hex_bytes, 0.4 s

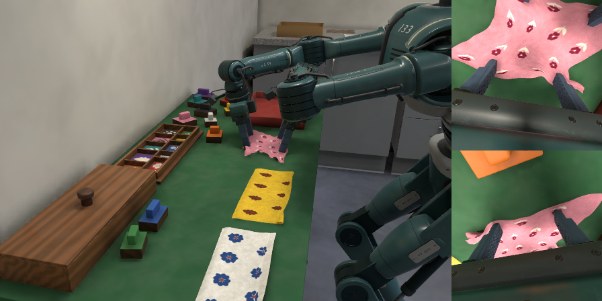R 69 475 1202, 25 97 -4, 15 0 99, 85. L 169 475 1168, -25 97 2, 8 0 100, 92. Base. Camera 490, 0 40 92, 100 0 0

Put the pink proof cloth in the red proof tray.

8108007FC8008008003A57DD7FF7F77FB7F080A29A800800800
